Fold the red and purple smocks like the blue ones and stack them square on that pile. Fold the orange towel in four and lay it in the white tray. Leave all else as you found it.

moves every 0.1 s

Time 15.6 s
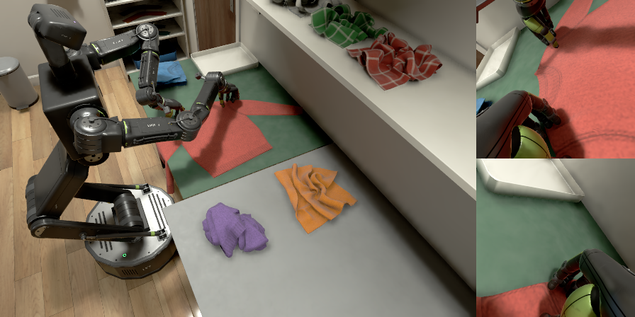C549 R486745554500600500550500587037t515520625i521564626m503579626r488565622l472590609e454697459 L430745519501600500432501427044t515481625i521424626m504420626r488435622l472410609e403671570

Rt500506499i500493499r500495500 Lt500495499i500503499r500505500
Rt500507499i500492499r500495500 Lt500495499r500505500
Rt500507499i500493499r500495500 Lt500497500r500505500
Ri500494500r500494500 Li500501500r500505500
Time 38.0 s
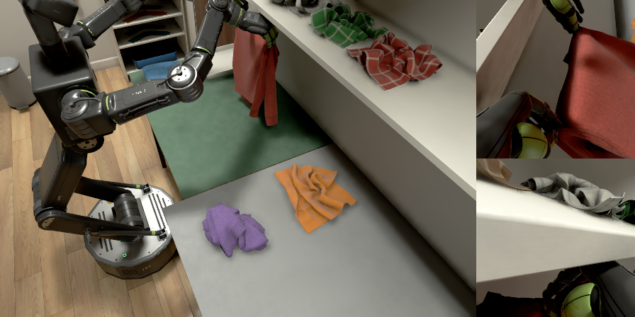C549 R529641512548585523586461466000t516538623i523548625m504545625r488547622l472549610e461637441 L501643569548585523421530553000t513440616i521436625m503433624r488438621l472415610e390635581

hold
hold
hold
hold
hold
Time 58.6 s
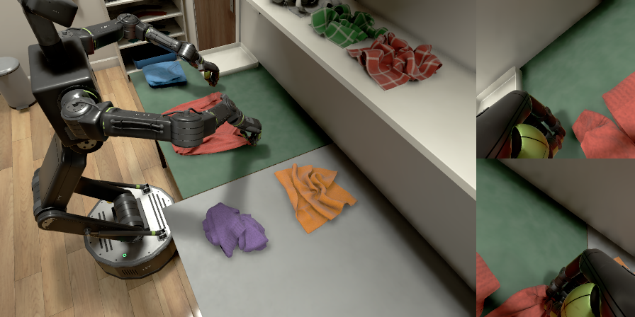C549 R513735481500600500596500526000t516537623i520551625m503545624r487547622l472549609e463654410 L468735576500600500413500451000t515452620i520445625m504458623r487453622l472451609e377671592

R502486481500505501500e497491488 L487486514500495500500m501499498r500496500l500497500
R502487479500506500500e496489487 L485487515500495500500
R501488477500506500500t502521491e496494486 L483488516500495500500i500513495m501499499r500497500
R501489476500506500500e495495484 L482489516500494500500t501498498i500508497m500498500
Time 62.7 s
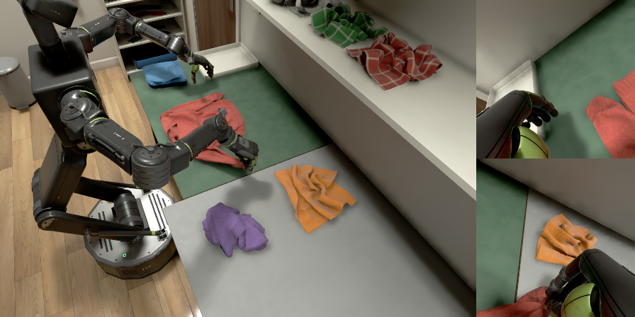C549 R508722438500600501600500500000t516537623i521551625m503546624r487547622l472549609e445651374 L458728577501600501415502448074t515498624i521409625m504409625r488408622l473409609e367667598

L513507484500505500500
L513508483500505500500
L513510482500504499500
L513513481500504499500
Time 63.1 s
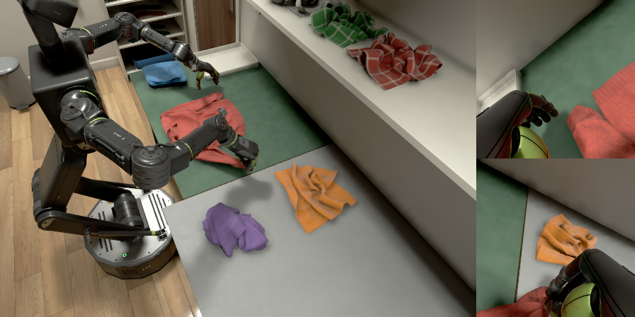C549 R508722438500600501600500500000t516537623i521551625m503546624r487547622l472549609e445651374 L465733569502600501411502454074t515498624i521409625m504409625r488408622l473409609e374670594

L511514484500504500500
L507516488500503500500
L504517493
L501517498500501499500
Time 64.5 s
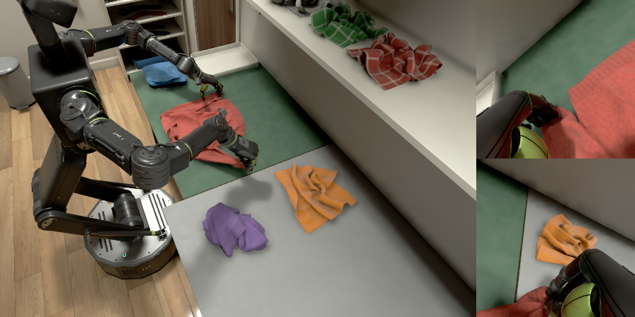C549 R508722438500600501600500500000t516537623i521551625m503546624r487547622l472549609e445651374 L468745564502600501409502458070t515496624i521412625m504410625r488411622l473415610e379677590

Lt500493500i500505500m500505500r500505500l499499499
Li500505500m500505500l499497498
Lt500493500i500505500r500505500l499497498
Lt500493500i500505500m500505500r499505500l499492498
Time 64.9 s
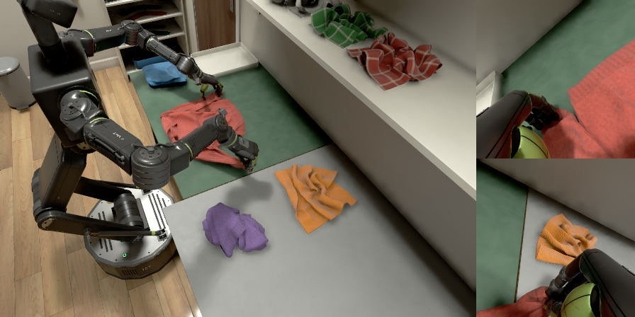C549 R508722438500600501600500500000t516537623i521551625m503546624r487547622l472549609e445651374 L468745564502600501409502458063t514493624i521416625m504414625r488416622l473418611e379677590

Li500505500r499505500
Lt501494500i500505500m500505500r500505500
Lt501494500i500505500m500505500r500505500
Lt501494501i500505500r500505500
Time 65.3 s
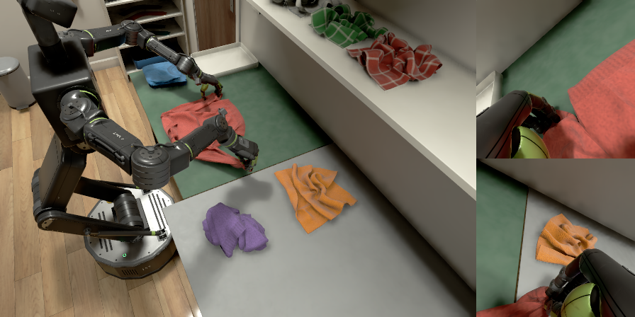C549 R508722438500600501600500500000t516537623i521551625m503546624r487547622l472549609e445651374 L468745564502600501409502458055t514490624i521420625m504418625r487423622l472410609e379677590

Lt501494501i500505500m500504501r500505500
Lt501499500i500505500m500504500r500505500
Li500505500m500505500r500506500
Li500505500m500505500r500505500
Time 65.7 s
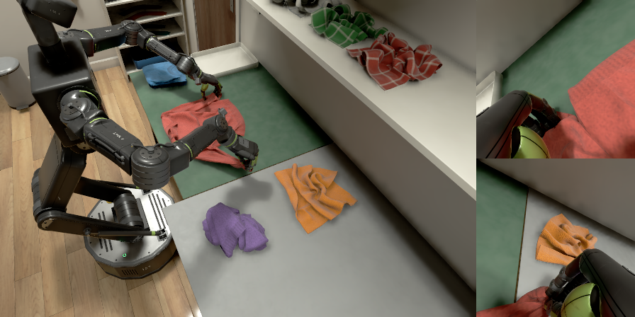C549 R508722438500600501600500500000t516537623i521551625m503546624r487547622l472549609e445651374 L468745564502600501409502458050t515489624i521425625m504422625r487429622l472410609e379676590

Li500505500m500505500r500506500
Li500506500m500505500r500506500
Li500506500m500505500r500506500
Li500506499m500505500r500506500
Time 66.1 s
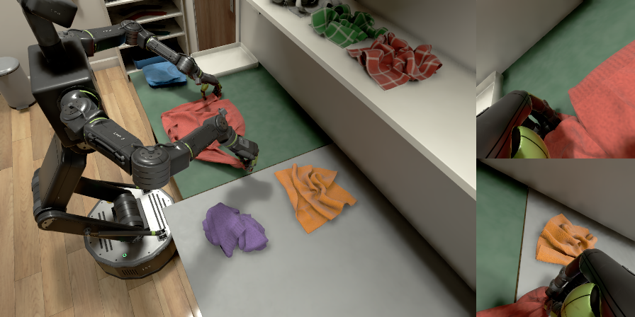C549 R508722438500600501600500500000t516537623i521551625m503546624r487547622l472549609e445651374 L469745565502600501409503458046t515490624i521429626m504428625r487436622l472410609e379676590

Li500507499m500505500r500506500
Li500507499m500505500r500506500
Li500505500m500505500r500506500
Li500504500m500505500r500506500
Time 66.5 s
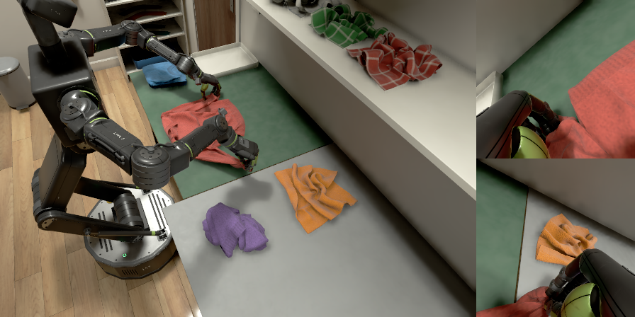C549 R508722438500600501600500500000t516537623i521551625m503546624r487547622l472549609e445651374 L469745565502600501409502458041t515489624i521436625m504432625r487444622l472410609e379677590

Li500504500m500506500r500506499
Li500505500m500505500r500506499
Li500505500m501506500r500506500
Li500505500m501506500
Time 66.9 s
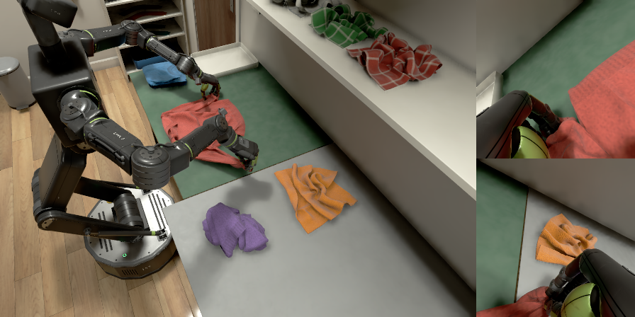C549 R508722438500600501600500500000t516537623i521551625m503546624r487547622l472549609e445651374 L469745565502600501409503458036t515489624i521440626m504437626r487451622l472410609e379676590

Li500506500m500506500
Li500507499m500506499
L497503500500500501500i500508499m500506499
Li500507499m500506499
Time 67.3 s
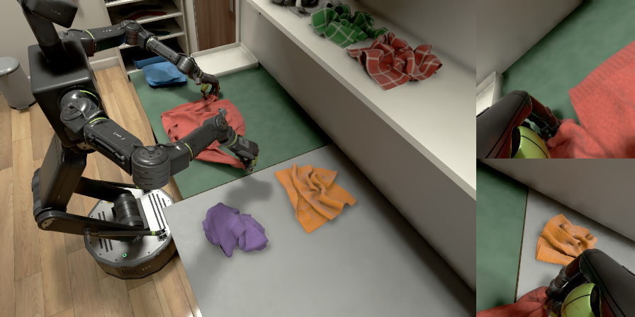C549 R508722438500600501600500500000t516537623i521551625m503546624r487547622l472549609e445651374 L469745565502600501409503458029t515489624i521445626m504443625r488453622l472410609e379676590

Li500506499m500505500
Li500507498m500505500
Lm500505500
Lt500494500i500501500m500501500
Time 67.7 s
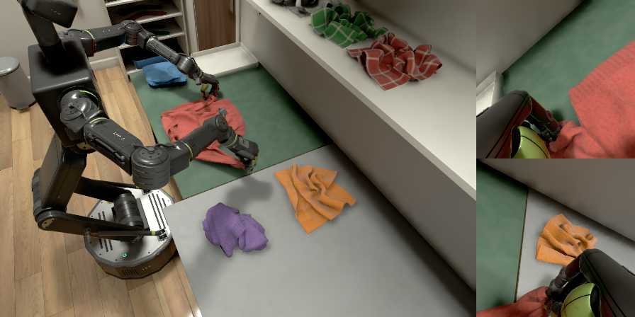C549 R508722438500600501600500500000t516537623i521551625m503546624r487547622l472549609e445651374 L469745565502600501409502458023t515489624i521452625m504448626r488454622l472410609e379676590

Lt500483499i499503499m500502499
Lt501474496i499509496m501505497l500501500
Lt502470493i498513494m501508496
Lt502476493i499511495m500509497l500501500
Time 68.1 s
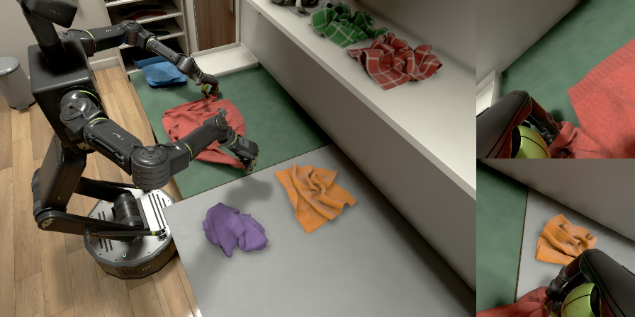C549 R508722438500600501600500500000t516537623i521551625m503546624r487547622l472549609e445651374 L468745564502600501409502458003t516472623i521457623m505452623r488454622l472411609e379677590

Lt502480494m500507498l500502501
Lt502480494m500506499
Lt502478494i499510495
Lt503478493l501499500
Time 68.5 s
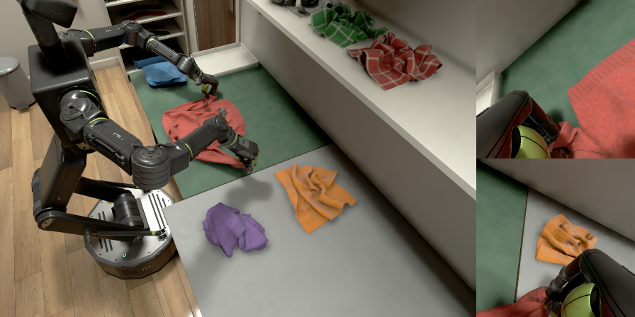C549 R508722438500600501600500500000t516537623i521551625m503546624r487547622l472549609e445651374 L468745564502600501409502458000t515471623i520456623m504457624r488454622l472413610e380677589

Lt503478493
Lt502477493
L498500502
R499499500 L497496505500499500500
L495490508500498500500
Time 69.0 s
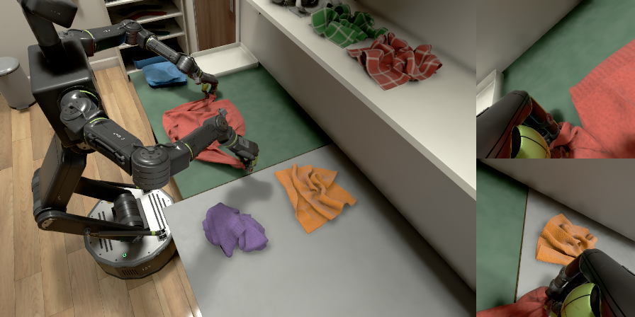C549 R508722438500600501600500500000t516537623i521551625m503546624r487547622l472549609e445651374 L468744565501600501410501457000t516469624i521455624m503456624r488454622l473412610e379676590

R498499499 L493483511500497500500t502478492
L491479513499496501500
R498499499499500500500 L490479515499495501500
R499499499 L489482516500495501500
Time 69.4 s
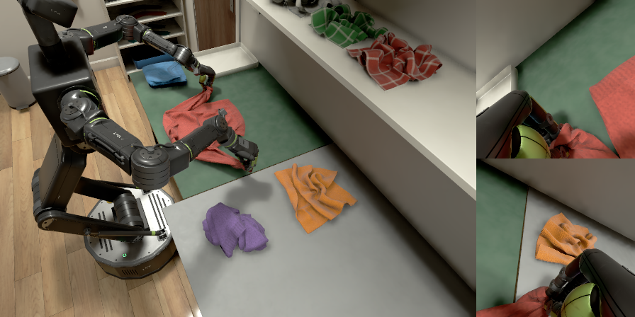C549 R508722438500600500600500500000t516537623i521551625m503546624r487547622l472549609e445651374 L464736571500600500413500451000t516469624i522455624m503456624r488454622l473412610e375672593

R499500498 L487485517500495500500
L486486517500494500500e487490508
R498499499 L483488518500494500500
R499499498 L482489518500494500500
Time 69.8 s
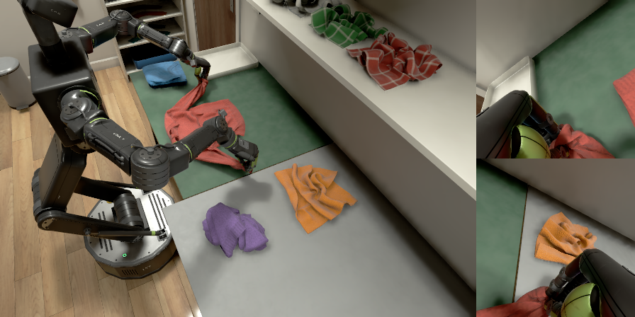C549 R508722437500600500600500500000t516537623i521551625m503546624r487547622l472549609e445651373 L458730579500600500417500444000t515469624i522455624m503456624r488454622l473412610e369669597

R499500498 L481490517500493500500
R499500498 L480491517500493500500t502478492
R499500498 L479492516500494500500
R498500498 L479492514500494501500
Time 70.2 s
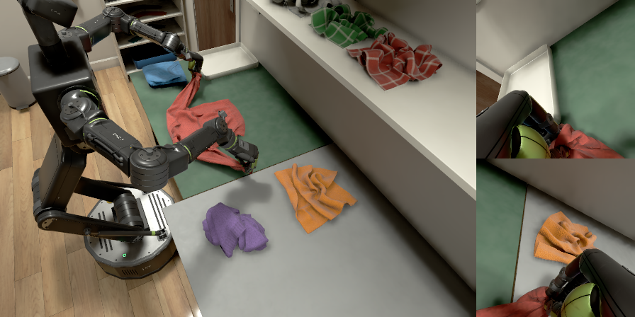C549 R508723436500600500600500500000t516537623i521551625m503546624r487547622l472549609e444651373 L449727586500600500423501436000t515469624i522455624m503456624r488454622l473412610e360667600

R498500497 L479492513500493501500
R499500497 L478493512500493500500
R499500497 L476494511500494500500
R499500497 L475494509500494500500
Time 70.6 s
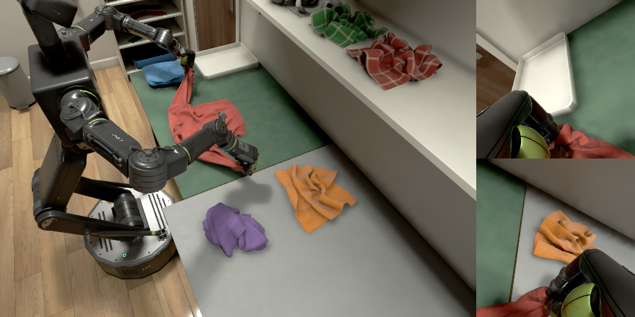C549 R508723435500600500600500500000t516537623i521551625m503546624r487547622l472549609e444652372 L439724592500600500430500428000t515469624i522455624m503456624r488454622l473412610e352665602

R499500497 L477495507500494500500e483494503
R499501497 L480496506500495500500
R499500497 L485497505500497500500
R499500498 L490497503500498501500
